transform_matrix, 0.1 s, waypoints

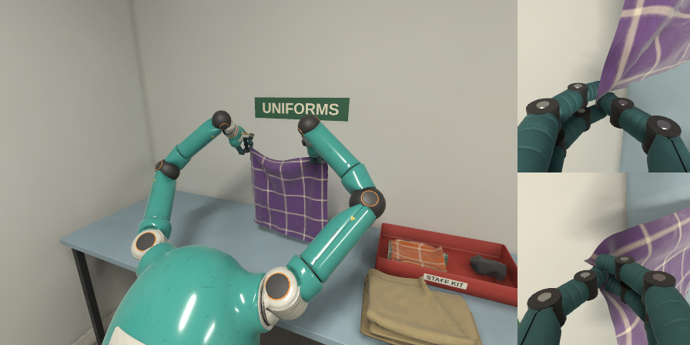R 611 -168 432, 76 4 -65, -65 3 -76, 0, tips 0 -3 146, 12 1 147, -12 5 147. L 610 155 441, 77 -1 -63, -63 1 -77, 0, tips 0 4 146, 12 -5 147, -12 -2 147. Base. Camera -442 -457 735, 84 45 -32, 46 -89 -3
right matrix: 0.011 -0.654 0.757 0.611 -0.999 0.026 0.036 -0.168 -0.043 -0.756 -0.653 0.432; gripper: 0.000; thumb: 0.000 -0.003 0.146; index: 0.012 0.001 0.147; middle: -0.012 0.005 0.147
left matrix: -0.016 -0.635 0.772 0.610 -1.000 0.011 -0.012 0.155 -0.001 -0.773 -0.635 0.441; gripper: 0.000; thumb: 0.000 0.004 0.146; index: 0.012 -0.005 0.147; middle: -0.012 -0.002 0.147
base: 0.000 0.000 0.000

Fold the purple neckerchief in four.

right matrix: 0.006 -0.642 0.766 0.614 -1.000 0.008 0.015 -0.168 -0.016 -0.766 -0.642 0.438; thumb: 0.000 0.014 0.137; index: 0.012 -0.012 0.140; middle: -0.012 -0.009 0.141
left matrix: -0.014 -0.638 0.770 0.610 -1.000 0.010 -0.010 0.158 -0.002 -0.770 -0.638 0.436; thumb: 0.000 -0.011 0.139; index: 0.012 0.007 0.142; middle: -0.012 0.008 0.142
